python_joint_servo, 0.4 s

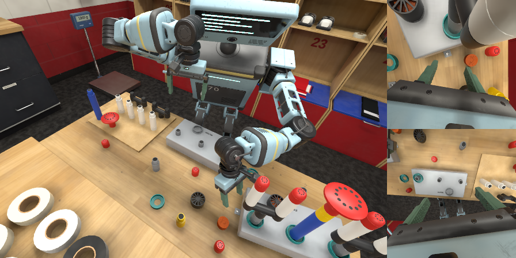R joints 155 30 -85 106 -58 102 -100, 419 -107 339, 0 0 -100, 0 -100 0, 110. L joints 111 16 -76 76 57 -104 107, 633 133 85, 20 28 -94, 80 -61 -1, 64. Torso joints 300. Base. Camera 965 24 705, -71 -12 -70, -23 97 7
right.servo_j([2.700, 0.531, -1.488, 1.842, -1.017, 1.772, -1.750])
right.gripper.move(0.110)
left.servo_j([1.943, 0.287, -1.324, 1.334, 0.987, -1.814, 1.862])
left.gripper.move(0.064)
torso.move(0.300)
base.move(0.000, 0.000, 0.000)

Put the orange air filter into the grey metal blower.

left.servo_j([1.969, 0.021, -1.380, 0.823, 0.875, -1.737, 1.913])
